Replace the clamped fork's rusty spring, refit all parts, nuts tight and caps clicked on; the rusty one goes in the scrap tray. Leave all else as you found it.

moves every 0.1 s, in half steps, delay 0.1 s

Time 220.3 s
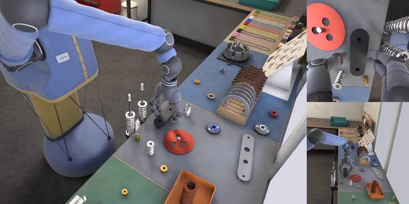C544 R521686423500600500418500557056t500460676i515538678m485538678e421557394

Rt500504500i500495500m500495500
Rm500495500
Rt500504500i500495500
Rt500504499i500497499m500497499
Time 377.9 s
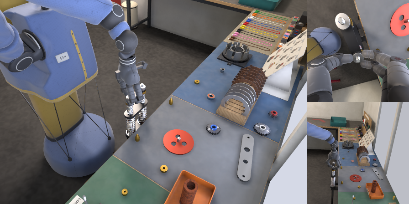C544 R481662423500600500549500413020t500476658i515520660m485518660e379528402

R500498503500578500500i500491496m500493497e513564420
R502498503500592500500
R502498503500594500500
R502496503500594500500e508522477
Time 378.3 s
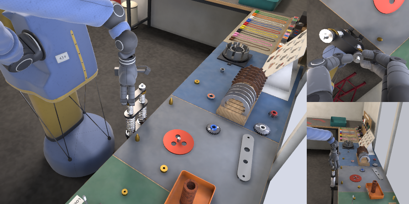C544 R481662423501600500491500400019t500476659i515519660m485517660e381539388

R501498502500596500500
R503498500500596500500
R503498500500598500500e507522480
R503498500500596500500
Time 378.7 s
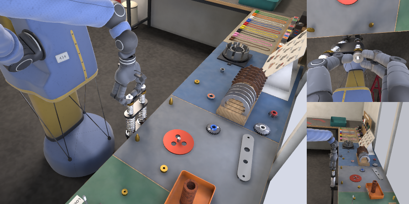C544 R481662423500600500427500432019t500476659i515519661m485517660e382543383

R503498500500596500500e506520481
R502498499500594500500
R502498499500594500500
R502496499500596500500e502520483
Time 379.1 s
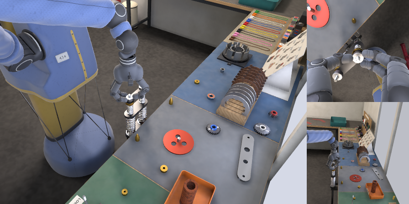C544 R482662423500600500400500497019t500476659i515519661m485518660e383547380

R500498497500596500500
R500498497499598498500e502520483
R500498497499598498500
R499498498500596500500
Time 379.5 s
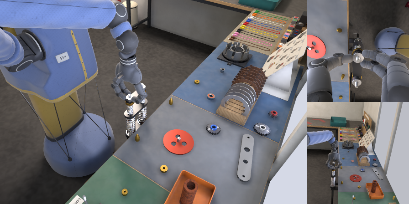C544 R482662423500600500424500565019t500477658i515520661m485518660e384551377

R499498498500596500500e505518486
R499498498498596501500
R497498500498594501500i500490495e505516486
R497498500500596500500
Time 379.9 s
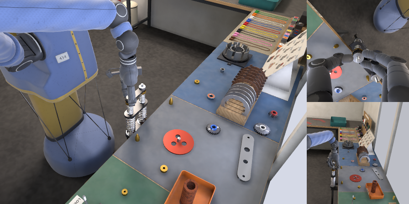C544 R482662423500600500486500599019t500477658i515520661m485518660e385555374

R497498500499596498500e502518486
R497498500497596500500
R498498501498598501500e504516489
R498498501500596500500
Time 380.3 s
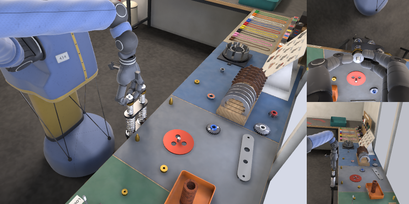C544 R482662423500600500556500583019t500477659i515519661m485518660e386558371

R498498501500590500500
R503498500500462500500e500496503
R503498498
hold
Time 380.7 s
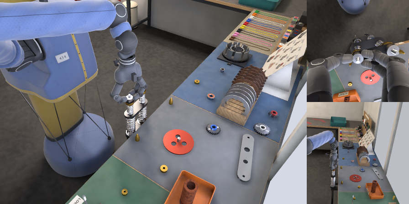C544 R481662423500600500573499568019t500477658i515518660m485519661e387560370

hold
hold
Rt500511495i500488493m500489494
R501498502498502501500t500515493i500485491m500485492
R501498502498516501500i500484491e497488510
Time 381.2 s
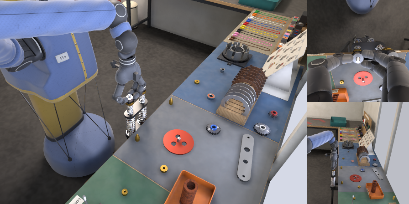C544 R481662423501600500565499576019t500477658i515518660m485519661e386559371

R501498502500528500500e490476517
R500498500500534500500i500485491e490472520
R502498499500534500500e493472520
R502498499500522500500
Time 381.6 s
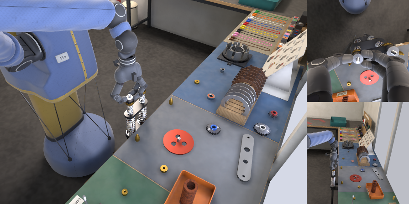C544 R481662423500600500579499561018t500477658i515517660m485519661e385554374

hold
hold
R500498503500500500500
hold
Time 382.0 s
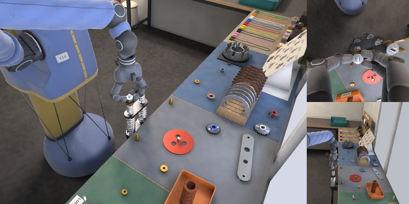C544 R481662424501600501582499557018t500477658i515516660m485519661e384552376

hold
hold
R500498503500500500500
hold
hold
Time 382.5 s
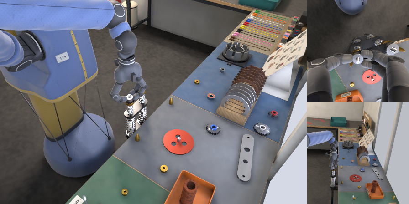C544 R481662423501600501582498557018t500477658i515516660m485519661e384552375

hold
Ri500487492
Rt500507497i500494496m500492496
Rt500499500i500501500m500499500
Rt500498500i500502500m500502500
Rt500497500i500503500m500503500
Rt500497500i500504500m500504500
Rt500492501i500512500m500510500
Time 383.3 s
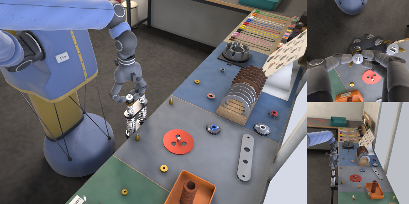C544 R481662423501600501582499557023t500474658i515519660m485521661e384552375

Rt500492500m500508499
Rt500497500i500508500
hold
hold
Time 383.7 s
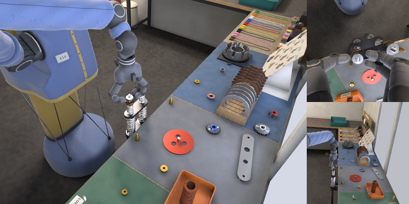C544 R481662424501600501582499557039t500468658i515530660m485530660e384552375

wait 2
R500488503498502501500
R500472500498504501500
R503452500498502501500
R504434502500496500500e487472522
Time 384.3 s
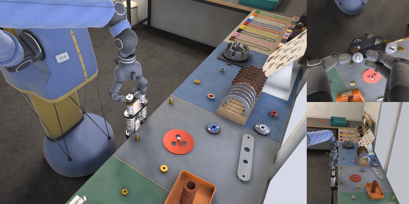C544 R481660423500600500583499556038t500469658i515530660m485530660e383551376

R517434512500480500500
R536452528500456500500
R557484540502436499500e549484539
R567514547503422498500e562494536
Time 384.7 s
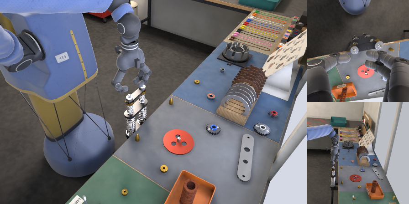C544 R486647426501600501572499569038t500469658i515530660m485530660e384545383

R571530549503416498500e571500535
R571534549503414498500e573504538
R573536551504414499500e575506544
R571536552504414499500e577506550
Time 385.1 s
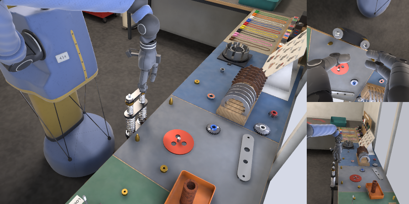C544 R502653436500600503517497598038t500469658i515530660m485530660e400543393

R574536552504412499500e579504559
R573538551504412499500e581508565
R567548547504420499500e577514563
R562562543504428499500
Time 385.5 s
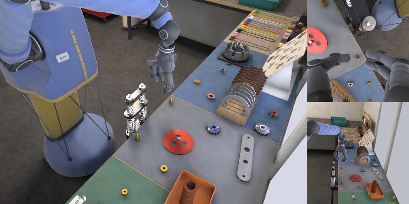C544 R518661447495600505453493588038t500469658i515530660m485530660e418544407

R547572533502444499500
R530578523500462497500
R514566512500480497500
R504550505
